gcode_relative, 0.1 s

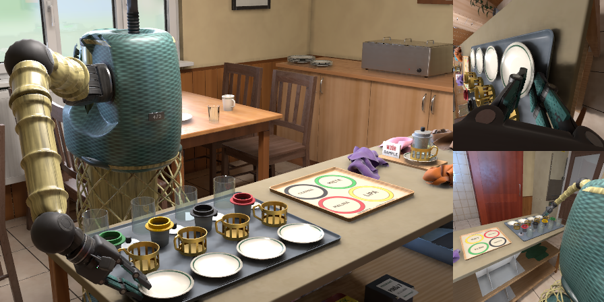R 892 -412 33, 13 71 -69, -12 -68 -72, 18. Base. Camera 1912 -858 669, -79 54 -29, 56 83 -1

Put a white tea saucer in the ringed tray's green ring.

G91 G1 X0.6 Y2.0 Z-0.8
